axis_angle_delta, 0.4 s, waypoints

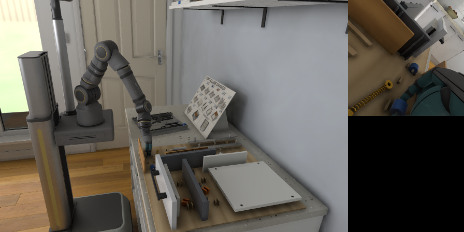R 331 -270 31, 0 -1 -100, -7 -100 1, 13, tips 13 21 104, 14 57 105, 6 36 57. Base. Camera 190 -1283 627, 23 90 -37, 97 -24 2

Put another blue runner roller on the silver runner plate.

position: 1.7 2.7 3.3; rotation: -0.06 -0.22 0.97 0.5; gripper: 0.0; thumb: 0.1 1.1 -0.3; index: 0.1 -1.1 -0.3; middle: 0.0 0.0 -0.3
base: 0.0 0.0 0.0
